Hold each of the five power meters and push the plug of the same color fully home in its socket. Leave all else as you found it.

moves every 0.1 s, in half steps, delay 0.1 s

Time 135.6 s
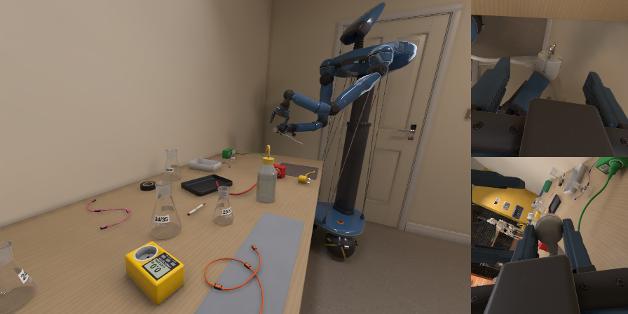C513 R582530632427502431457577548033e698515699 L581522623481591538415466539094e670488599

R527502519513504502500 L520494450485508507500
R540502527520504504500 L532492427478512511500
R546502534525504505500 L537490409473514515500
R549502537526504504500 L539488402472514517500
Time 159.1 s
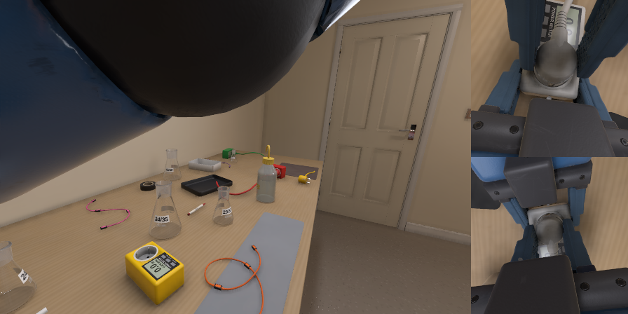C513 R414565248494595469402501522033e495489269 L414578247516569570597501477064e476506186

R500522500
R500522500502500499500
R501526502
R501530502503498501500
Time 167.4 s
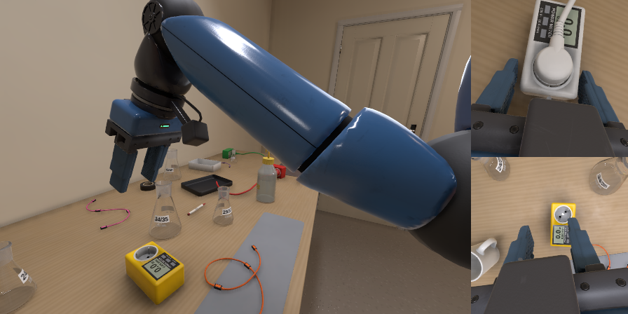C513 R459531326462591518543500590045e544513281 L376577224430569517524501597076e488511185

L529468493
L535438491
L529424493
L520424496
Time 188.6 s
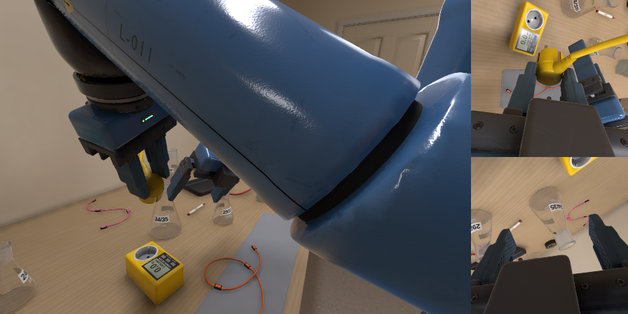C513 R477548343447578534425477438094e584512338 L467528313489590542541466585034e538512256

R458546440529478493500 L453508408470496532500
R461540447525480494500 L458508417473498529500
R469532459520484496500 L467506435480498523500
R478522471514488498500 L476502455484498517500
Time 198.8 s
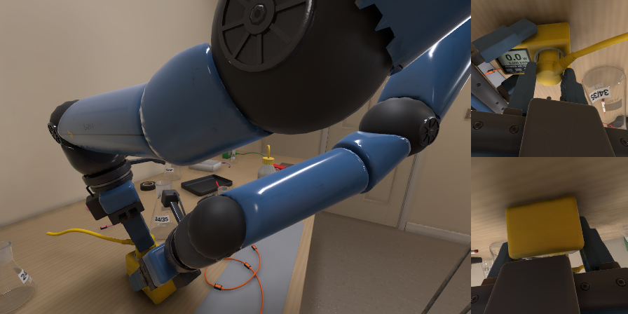C513 R463578330444571543439500421064e565504329 L459564333526595516444501583034e508491280

L501522497
L501524497
L501522497
L501526497499502503500
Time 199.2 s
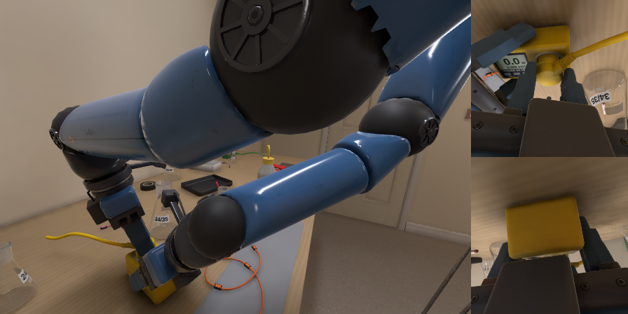C513 R463578330444571543439500421064e565504329 L458566333525595517444501583034e508490281

L501532497
L501534497
L501530497
L501526497
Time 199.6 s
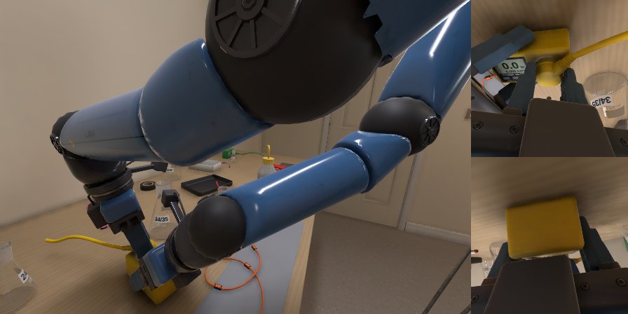C513 R463578330444571543439500421064e565504329 L458568333525595517445500583034e507489281

hold
L501516497
L501508497
L502502499
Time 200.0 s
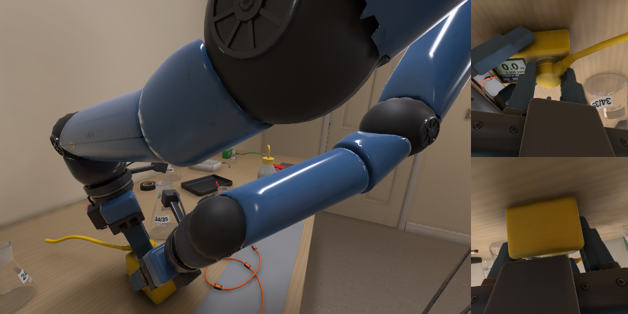C513 R463578330444571543439500421064e565504329 L458568333525595516444500583034e508490281

L502494499500500500500
L502490499
L502486499
hold
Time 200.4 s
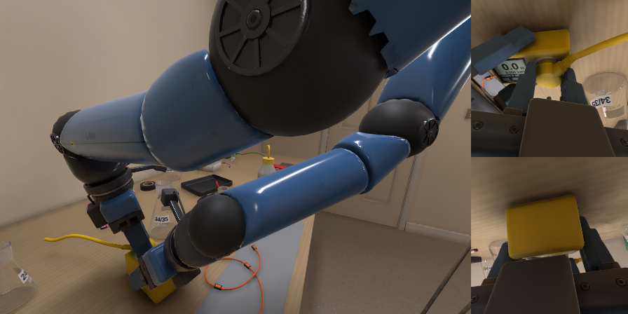C513 R463577330444571543439499421064e566505329 L458567333524596517444500583034e509492280

hold
hold
L501496502
L502498499499500498500
L502502499
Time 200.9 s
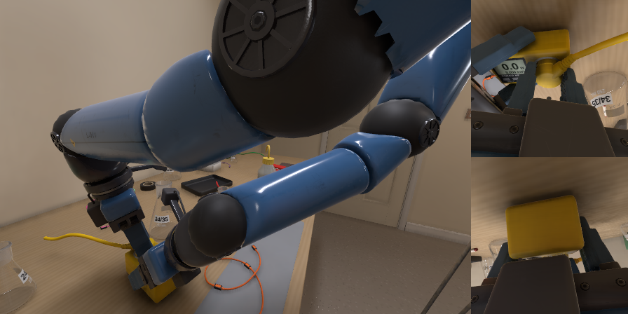C513 R463577330444571543439499421064e566505329 L458567333524596516444500583034e509491280

L502510499
L500518500498500501500
L499524498
L501528497
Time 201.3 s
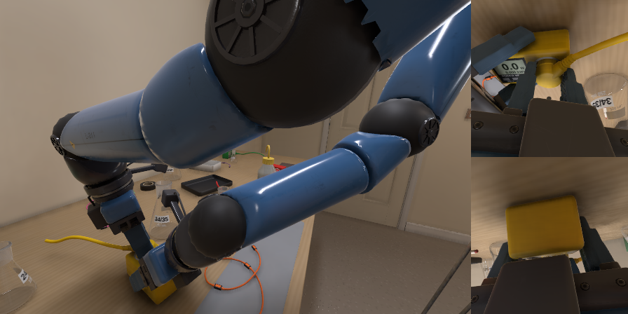C513 R463578330444571542439500421064e565504329 L459568333525595516444501583034e507489281

L499532498
hold
hold
L499518498
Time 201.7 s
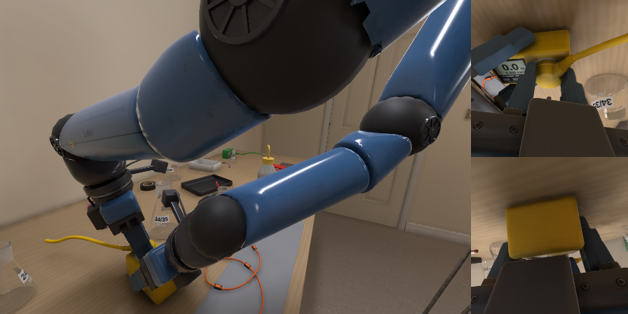C513 R463578330444571542439500421064e565504329 L459568333526595516445501583034e506489282

L500506500
L500500500501500502500
L502492499
L502488499
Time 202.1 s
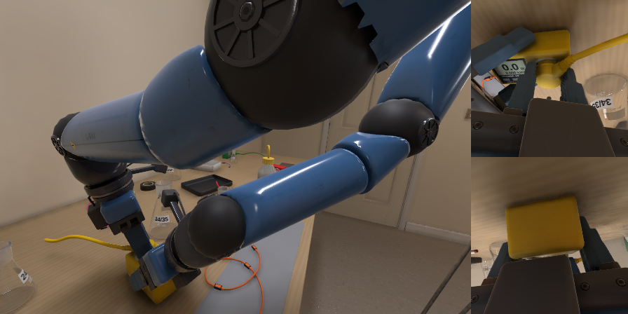C513 R463578330444571543439500421064e566505329 L458568333525595516444501583034e508491280

L504486499
L503488501501500497500
hold
hold
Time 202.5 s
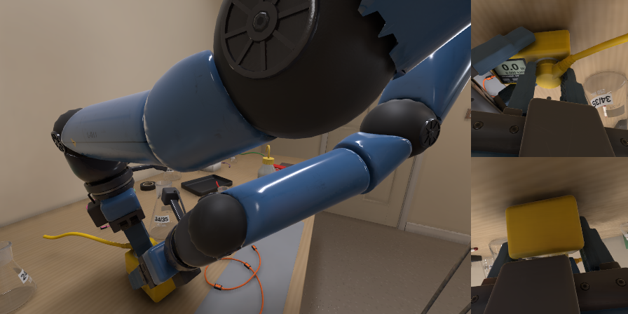C513 R463576330444570543439499421064e566505329 L459567333524596516444500583034e509491280

hold
L503496501
L502498499
hold
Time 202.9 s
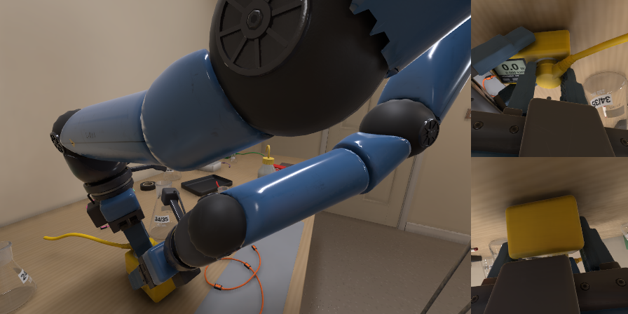C513 R463577330444571543439500421064e566505329 L458567333525595516444500583034e508491280

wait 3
R500500500500500500500
hold
hold
R502500499
R502500499500500500512 L503498501500500500512
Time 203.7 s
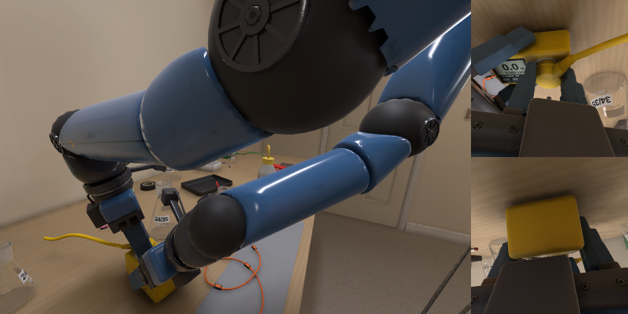C513 R463577330444571543439500421064e566505329 L458567333525595517444500583034e508491280

hold
hold
hold
hold
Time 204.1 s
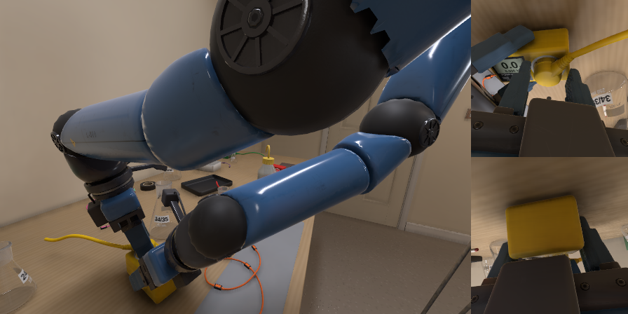C513 R463577330444571543439500421075e566505329 L459567333525595517445500583046e508491280

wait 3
R500500500
L500498500
R502498499 L497492499
R509492495 L494478495
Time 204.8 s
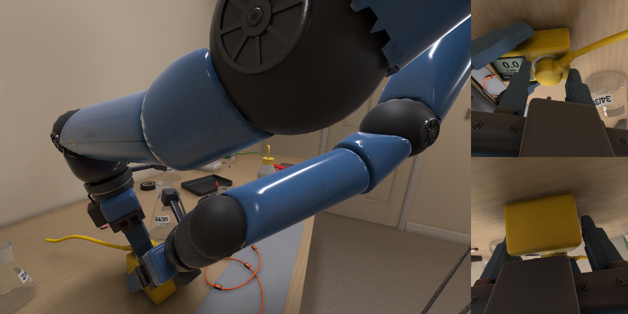C513 R463577330444571543439500421076e566505329 L459567333525595517445500583046e508491280

R515482489497498499500 L488460489
R522466485 L476440476
R524452484500500500500 L463432461
R519446486 L450442446
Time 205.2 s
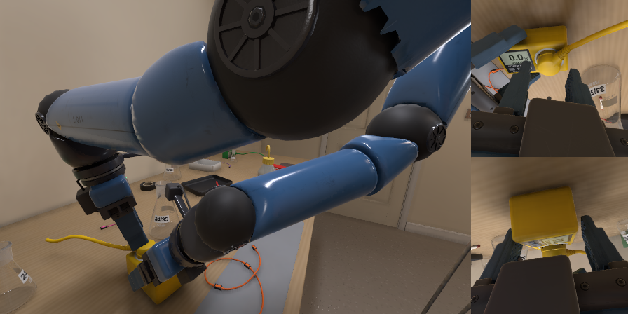C513 R467571327444571542440499420076e573508331 L454556329525595517444500583046e507491277

R510442491 L443454436
R503440497 L441462432
R500442500 L444464434
R498446501 L448466439
